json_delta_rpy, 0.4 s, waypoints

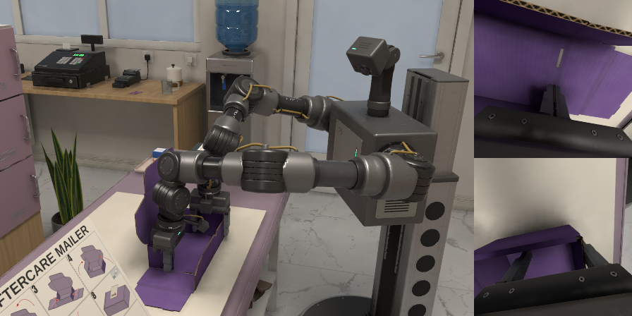R 538 23 36, -2 -5 -100, -93 36 0, 86. L 662 182 20, 7 -3 -100, 37 93 0, 2. Base. Camera 630 1265 736, -13 -93 -36, -99 13 1

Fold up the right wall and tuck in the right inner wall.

{"right": {"position": {"x": -7.3, "y": -28.3, "z": -1.1}, "rotation": {"roll": -0.7, "pitch": 0.5, "yaw": -0.7}}, "left": {"position": {"x": 3.0, "y": 4.5, "z": -14.2}, "rotation": {"roll": 0.1, "pitch": 1.2, "yaw": -0.1}, "grip": 0.00}, "base": {"forward": 0.1, "left": 0.0, "turn_left": 0.1}}
